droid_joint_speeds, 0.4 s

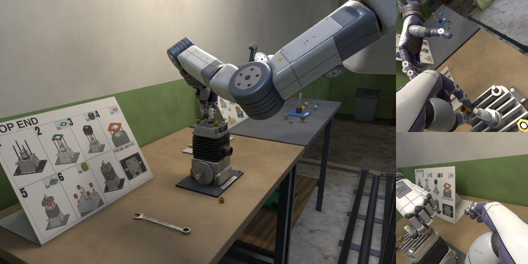R joints 8 52 -23 112 85 -37 29, 490 -161 252, -7 82 -57, 100 9 0, 96, tips 15 -20 119, 21 114 120, 4 115 121, -13 115 117, -28 112 97. L joints 51 13 -50 77 78 -86 -62, 524 -19 216, 1 0 -100, 34 94 0, 0, tips 9 -39 125, 23 -56 125, 6 -45 69, -10 -41 62, -22 -41 57. Torso joints 901. Base. Camera 269 975 469, 26 -92 -29, -96 -28 0

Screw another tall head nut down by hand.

[0.00, 0.00, 0.00, 0.00, -0.01, 0.00, 0.01, 0.00, 0.000, 0.000, 0.000, 0.000, 0.000, 0.000, 0.000, 0.000, 0.000, 0.000, 0.000, 0.000, 0.000, 0.000, 0.000, 0.00, 0.00, 0.00, 0.01, 0.00, 0.00, 0.00, 0.97, -0.012, 0.044, 0.006, 0.007, -0.040, 0.010, 0.000, 0.000, 0.000, 0.000, 0.000, 0.000, 0.000, 0.000, 0.000, 0.000, 0.000, 0.000, 0.000]
